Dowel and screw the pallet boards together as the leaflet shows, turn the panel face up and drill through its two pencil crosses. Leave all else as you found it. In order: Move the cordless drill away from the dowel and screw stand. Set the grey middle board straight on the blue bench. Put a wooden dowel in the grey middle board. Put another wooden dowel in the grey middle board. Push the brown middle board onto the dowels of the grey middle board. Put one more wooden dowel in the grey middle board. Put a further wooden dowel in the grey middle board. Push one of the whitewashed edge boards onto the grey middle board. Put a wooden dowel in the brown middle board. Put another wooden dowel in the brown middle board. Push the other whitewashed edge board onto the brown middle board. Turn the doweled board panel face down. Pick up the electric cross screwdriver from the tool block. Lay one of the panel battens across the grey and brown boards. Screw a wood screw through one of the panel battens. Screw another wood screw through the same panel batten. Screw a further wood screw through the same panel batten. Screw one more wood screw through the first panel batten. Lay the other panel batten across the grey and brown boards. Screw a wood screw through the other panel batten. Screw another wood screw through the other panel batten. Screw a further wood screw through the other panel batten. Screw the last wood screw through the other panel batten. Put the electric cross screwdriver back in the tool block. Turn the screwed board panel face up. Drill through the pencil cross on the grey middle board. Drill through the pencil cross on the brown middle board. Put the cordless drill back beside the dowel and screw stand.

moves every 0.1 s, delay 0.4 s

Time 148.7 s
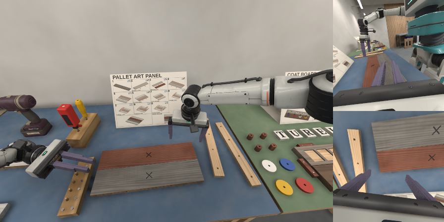C540 R521626351502599514401500513128e576530299 L430614311598514486486500401022e373561259 E500540

R499500500 L498501499 B500500544
R498499500 B500500555
L499500499 B501500559
B501500556
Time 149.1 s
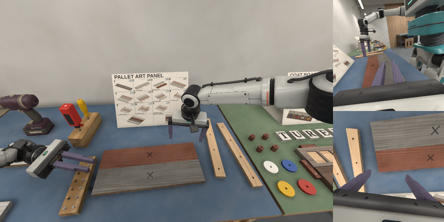C540 R521626351501599514401500514128e576530299 L430614311598514486486500401022e373561261 E500540

B500500546
B500500529
R501500500 B500500511
R502501500 L502500501
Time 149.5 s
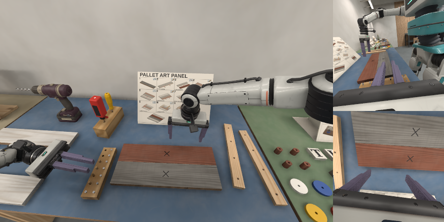C540 R521625351502599514401500513128e577530298 L430614311598514486486500401022e374561262 E500540

hold
R500500500
hold
hold
